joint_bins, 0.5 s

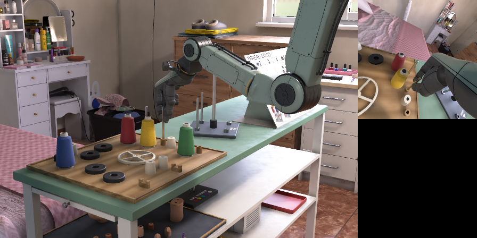R joints 11 6 105 -3 -73 16, 616 -83 103, 5 11 -99, 91 -41 0, 0, tips 19 44 148, 23 65 150, 8 52 83, -13 49 73. Torso joints 752. Base. Camera -245 1083 464, 55 -80 -25, -82 -57 1

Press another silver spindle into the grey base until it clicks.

153 128 158 136 104 117 1 128 128 128 128 128 128 128 128 124 128 129 125 128 128 128 128
